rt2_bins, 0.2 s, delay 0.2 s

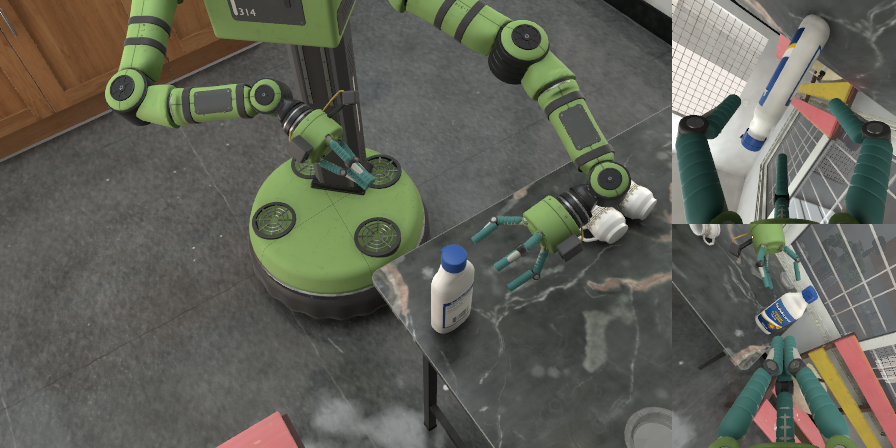R 430 269 214, 42 84 -34, 28 23 93, 2. L 512 499 134, 62 -71 -34, 18 55 -81, 102. Camera 1104 506 1082, -53 -25 -81, -26 96 -12

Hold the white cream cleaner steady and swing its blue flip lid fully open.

0 128 128 128 128 128 128 255 142 112 120 128 128 128 0
